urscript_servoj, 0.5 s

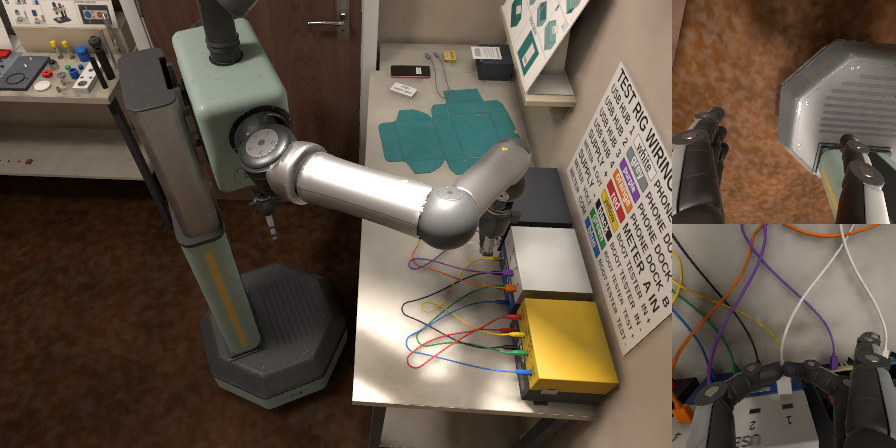R joints 108 57 -121 98 -69 9 67, 529 -366 910, 3 6 -100, 45 89 7, 0, tips 0 -10 129, 23 88 140, 0 5 131, -23 85 142. L joints 29 41 -128 90 -3 -41 -150, 97 254 470, 0 0 -100, 0 -100 0, 126, tips 0 76 145, 23 -74 147, 0 -74 147, -23 -74 147. Torso joints 731. Base. Camera -42 -901 1891, 21 58 -79, 93 -36 -2
servoj([1.8933, 1.0029, -2.1154, 1.7181, -1.2108, 0.1562, 1.1656]) # right
rq_move(255) # right
set_thumb([0.000, -0.010, 0.129]) # right
set_index([0.023, 0.088, 0.140]) # right
set_middle([0.000, 0.005, 0.131]) # right
set_ring([-0.023, 0.085, 0.142]) # right
servoj([0.5107, 0.7170, -2.2298, 1.5710, -0.0514, -0.7204, -2.6264]) # left
rq_move(0) # left
set_thumb([0.000, 0.076, 0.145]) # left
set_index([0.023, -0.074, 0.147]) # left
set_middle([0.000, -0.074, 0.147]) # left
set_ring([-0.023, -0.074, 0.147]) # left
set_torso([0.731])
set_base([0.000, 0.000, 0.0000])

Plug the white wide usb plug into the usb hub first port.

servoj([1.8805, 0.9852, -2.1162, 1.6782, -1.2038, 0.1620, 1.1454]) # right
rq_move(254) # right
set_thumb([0.000, -0.008, 0.128]) # right
set_index([0.023, 0.094, 0.137]) # right
set_middle([0.000, 0.001, 0.129]) # right
set_ring([-0.023, 0.087, 0.140]) # right
servoj([0.5102, 0.7167, -2.2303, 1.5707, -0.0496, -0.7205, -2.6270]) # left
set_base([0.000, 0.000, -0.0002])
